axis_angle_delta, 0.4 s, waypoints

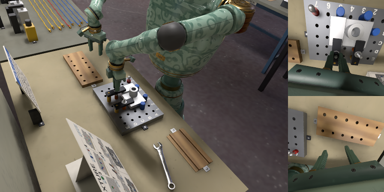R 304 -324 998, 1 0 -100, 26 -97 0, 56. L 374 -53 964, -1 0 -100, 30 95 0, 16. Base. Camera 871 563 1681, -54 -47 -69, -72 68 10

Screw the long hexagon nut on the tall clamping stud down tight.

right position: 0.0 0.0 0.0
left position: 0.2 0.1 0.0; rotation: 0.00 -0.01 -1.00 23.8; gripper: 2.7
base: 0.0 0.0 0.0
